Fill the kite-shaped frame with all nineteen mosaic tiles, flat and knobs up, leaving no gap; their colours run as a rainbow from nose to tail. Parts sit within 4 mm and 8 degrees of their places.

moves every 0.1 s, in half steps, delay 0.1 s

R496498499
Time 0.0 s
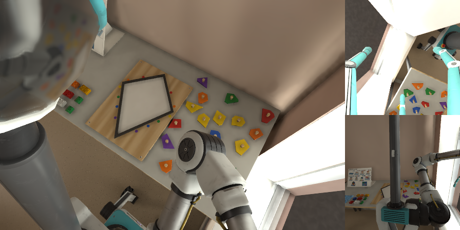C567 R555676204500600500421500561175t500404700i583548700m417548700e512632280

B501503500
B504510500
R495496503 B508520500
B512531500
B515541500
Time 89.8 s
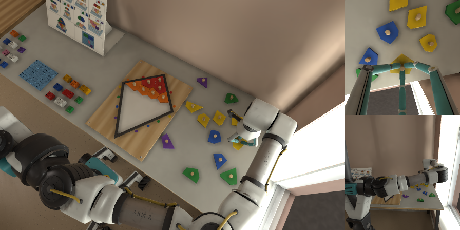C567 R562716317508600503596491528010t500488699i509505700m490506699e516639234

R367484569500512500500e506482525
R359492573500514500500
R359496575499514502500
R357496574499514502500
R357498574501514503500e511478567
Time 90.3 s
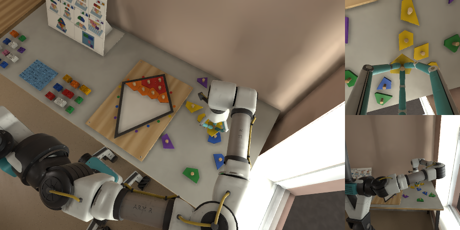C567 R534714332509600502598491518010t500488699i509505700m490506699e518635243

R357498574502512501500
R357498574502512501500
R359498575499514502500m507498498
R361500576499514502500e502478608
R366504571499514502500e497480611
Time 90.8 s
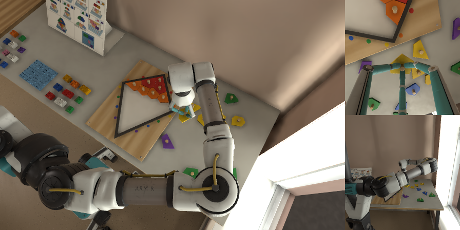C567 R504715349509600501599491509010t500488699i509505700m490506699e519630263

R382508562502510501500e493486597
R404514548502508501500i493496497m506496497e490492581
R432522532502506501500e494506555
R458532520e496510539
R480540510t500505499e503522518
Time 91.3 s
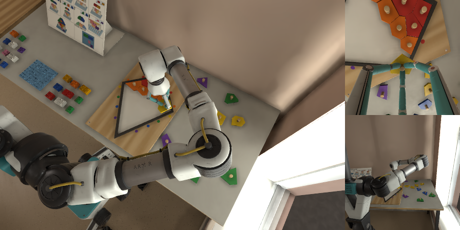C567 R485719359509600501600491502010t500488699i509505699m490506699e517628281

R492538504e504522508
R496526499e504518499
Re501506498
hold
hold
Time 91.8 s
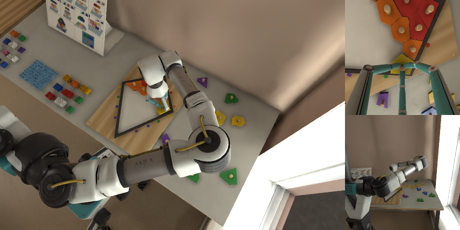C567 R484724359509600501600491502010t500488699i509505699m490506699e517630282

hold
hold
hold
R496496501503502505500
R498496499506502508500
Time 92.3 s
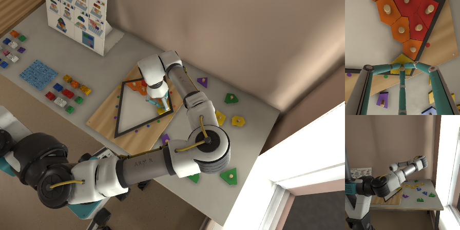C567 R484724359508600501600492502010t500488699i509505699m490506699e517630282

R498498499504502508500
R499500497503502505500
R497506501
R497510501
R500512500
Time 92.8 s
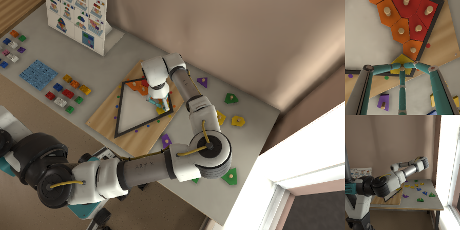C567 R484725360504600503600496501010t500488699i509505699m490506699e518632280

R503510499
R503506499
hold
hold
hold
R500496500500498500500
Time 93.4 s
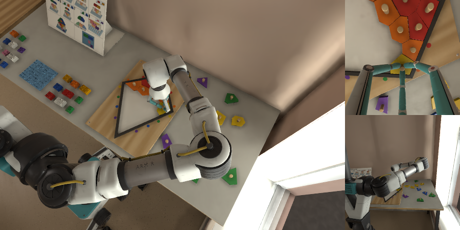C567 R484727359504600503600496501010t500488699i509505699m490506699e518633279

Rt500504498i495498498m505498498
Rt500501499i498499499m502499499
Rt500499500i501500500m499500500
R498498499t500498501i501500500m499500500
Rt500498500i502501500m498501500
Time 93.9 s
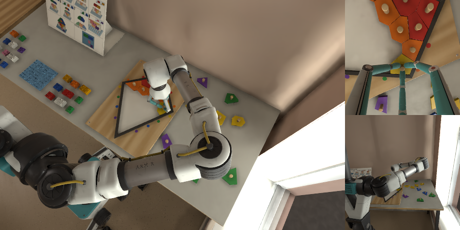C567 R485727360504600503600496501012t500487699i511506700m489506699e518633279

Rt500497500i502501500m498501500
Rt500497500i504502500m497502500
Rt500497500i503502500
hold
Ri501501500
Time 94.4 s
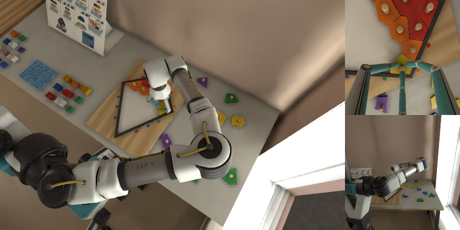C567 R485727359504600503600496501021t500482699i515508700m485508699e518633279

R498494499
R498480499
R498466499
R504456499
R515456501500504500500
R539462503499510502500
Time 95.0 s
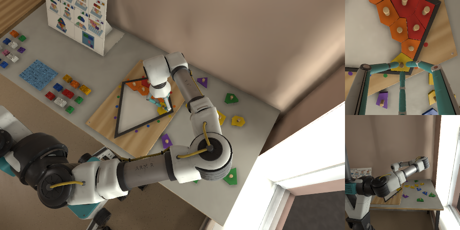C567 R486721359504600503600496501021t500482699i515508700m485508699e518631277

R564470505497514501500
R580478506497518503500
R587486506497518503500
R587494506499520504500
R587500506499520502500e503508492
